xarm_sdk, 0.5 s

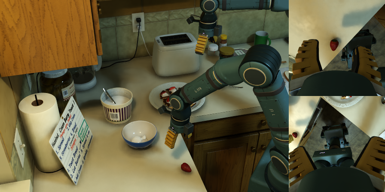R 509 -105 363, 0 0 -100, 0 -100 0, 87. L 458 220 129, 6 -2 -100, -30 -96 0, 61. Camera -34 1142 1040, 47 -68 -56, -84 -55 -4
right.set_servo_cartesian([509.4, -104.7, 363.1, -180.0, 0.0, 0.0])
right.set_gripper_position(848)
left.set_servo_cartesian([457.9, 220.5, 129.2, -179.9, -3.8, -17.2])
left.set_gripper_position(597)

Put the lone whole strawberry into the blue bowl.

right.set_servo_cartesian([509.4, -104.9, 363.1, -180.0, 0.0, 0.0])
left.set_servo_cartesian([412.2, 235.7, 97.9, -180.3, 0.2, -18.0])
left.set_gripper_position(585)
